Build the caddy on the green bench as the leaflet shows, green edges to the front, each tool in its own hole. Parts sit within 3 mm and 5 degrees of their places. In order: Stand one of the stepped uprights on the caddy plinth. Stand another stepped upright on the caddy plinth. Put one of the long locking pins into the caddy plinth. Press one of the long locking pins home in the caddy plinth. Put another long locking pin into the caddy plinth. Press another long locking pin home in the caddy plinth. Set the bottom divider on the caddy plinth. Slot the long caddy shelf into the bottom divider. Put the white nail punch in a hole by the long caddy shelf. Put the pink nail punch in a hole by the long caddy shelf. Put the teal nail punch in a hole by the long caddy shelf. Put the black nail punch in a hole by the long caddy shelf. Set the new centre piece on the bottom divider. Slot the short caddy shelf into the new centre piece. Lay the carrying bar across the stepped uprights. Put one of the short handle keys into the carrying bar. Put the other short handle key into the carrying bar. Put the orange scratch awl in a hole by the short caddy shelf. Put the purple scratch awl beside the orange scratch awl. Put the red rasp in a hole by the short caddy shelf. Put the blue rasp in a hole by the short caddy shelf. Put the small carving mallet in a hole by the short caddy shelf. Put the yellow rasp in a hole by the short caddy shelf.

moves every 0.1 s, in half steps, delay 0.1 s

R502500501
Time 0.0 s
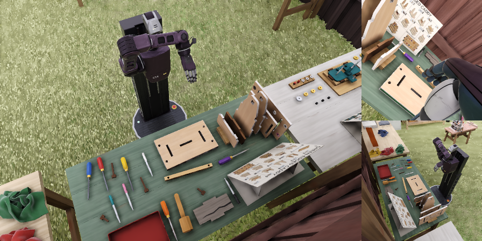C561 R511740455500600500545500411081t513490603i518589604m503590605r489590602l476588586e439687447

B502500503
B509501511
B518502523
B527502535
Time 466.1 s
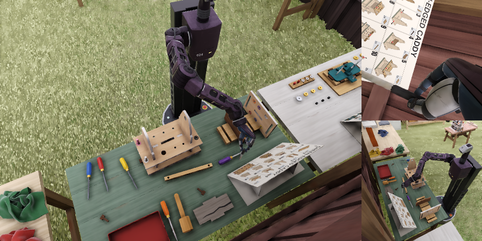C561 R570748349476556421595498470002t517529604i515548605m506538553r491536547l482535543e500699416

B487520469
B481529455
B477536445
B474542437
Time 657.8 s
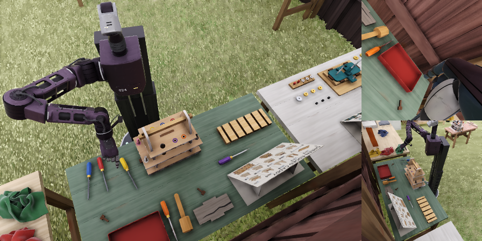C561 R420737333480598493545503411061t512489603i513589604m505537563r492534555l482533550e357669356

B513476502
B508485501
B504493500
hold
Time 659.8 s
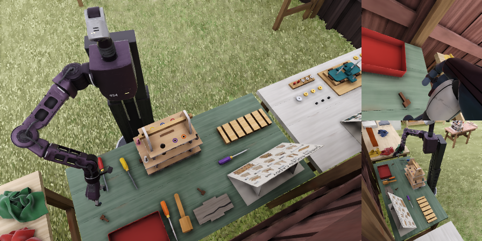C561 R403790303516598493481496402032t514508597i513568593m505536562r492534556l482533550e347710347

R469592473496534478500t500507494i500498498e511568510
R469590478496534478500t500503498i500497500e511568514
R470586485495534479500t500505499i500496499
R476572495496530482500t501511497i502489496m500500498r500500498l500500498
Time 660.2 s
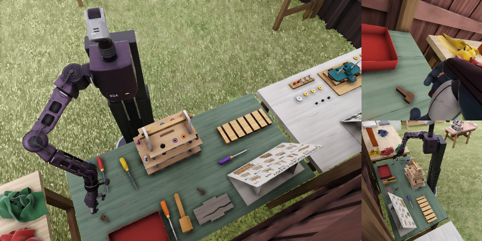C561 R396810298529595485456499410022t513515591i514563591m505537563r492534556l482533550e350723349

R482554500496524487500t500503499i501496499m500500499r500500499l500500499
R492530503497514492500t500497500i500503501m500500501r499500500
Ri499506502m500500501r500500501l500500501
R502500501498502499500
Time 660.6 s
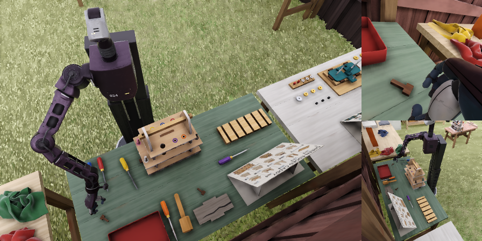C561 R395816298532593481448500414022t514515590i514563591m505537562r492534555l482533550e350730352

hold
hold
R503512486
R504526469
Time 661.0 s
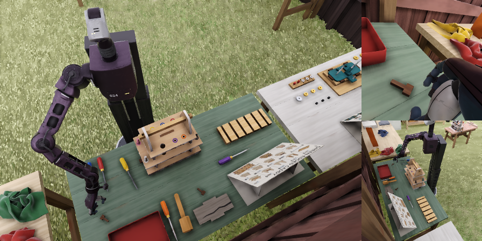C561 R395817297532593480448500415023t514515590i514564591m505537562r492534555l482533550e351731352

R506534456
R507536454e552524490
R504536464
R504532479
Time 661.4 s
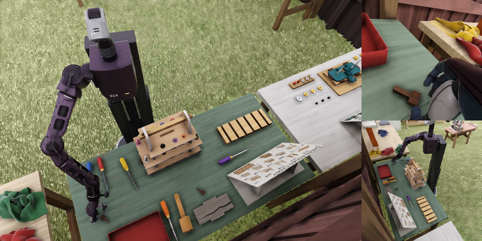C561 R396824288532593481448500414023t514515590i514564591m505537562r492534555l482533550e361736350

R501528494
R500524500
R501516503
hold
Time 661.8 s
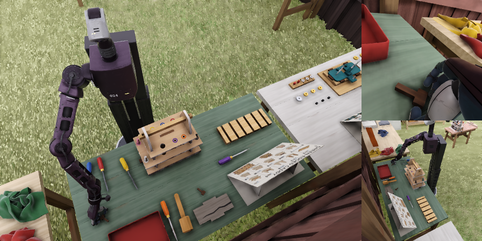C561 R396829287532593481448500415023t514515590i514564591m505537562r492534555l482533550e365740351

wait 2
R502500501
R502502501
R502504501
R502498501
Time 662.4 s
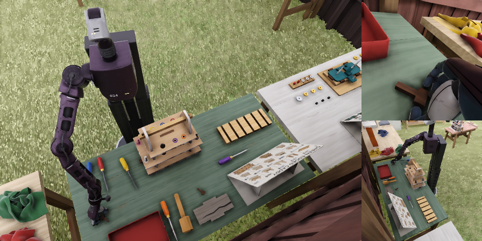C561 R396830287532593480448500415023t514514590i514564591m505537562r492534555l482533550e366740352

Rt499500501
Ri499501501
hold
R501500503
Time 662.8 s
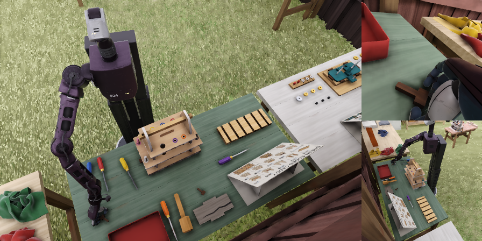C561 R396829287532593480448500415023t513515591i513564592m505537562r492534555l482533550e366740352

hold
Rt500502500i500497500
Rt501505500i501495500
hold
Ri500495500
Ri500495500
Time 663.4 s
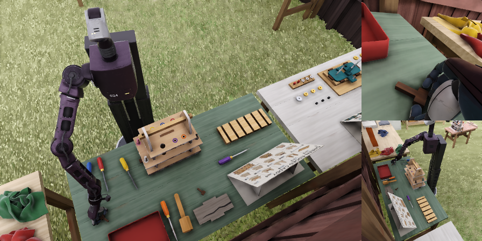C561 R395830287532593480448500415017t514519591i514560592m505537562r492534555l482533550e365740352

Rt500502500i501495500
Rt500502500i501495500
R502496501t500503500i501495500
R502490501t500500499i500499499
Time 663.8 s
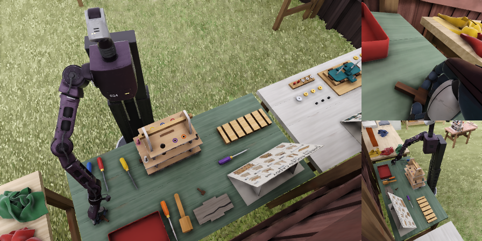C561 R396830287532593481448500415012t514520591i515555592m505537562r492534555l482533550e365740352

R500486500t500509496i501491495m500500498r500500498l501500499
R502486501t501514494i502487492m500500497l501500498
R501490503t501509497i502492496r500500497
Rm500500497l501500498
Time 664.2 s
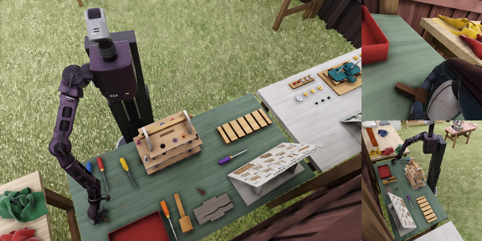C561 R396827287532593480448500415011t515522590i515554591m505537560r492534553l482533548e364739351

Rt500508497r500500498l501500498
R502498501i501491496m500500497r500500498l500500498
Rr500500498l500500498
R502490501
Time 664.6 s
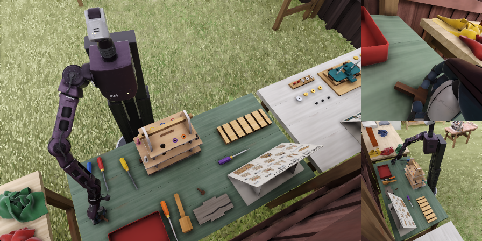C561 R396827287532593480448500415011t515522591i515555591m505537557r492534551l483533546e364738351

R504462502501498503500m500500498r500500498l500500498
R508432506501494503500
R521410517504486504500m500500498r500501498e453428481
R536400527507476508500t501510495i502488494m500501498l500501499e462418477
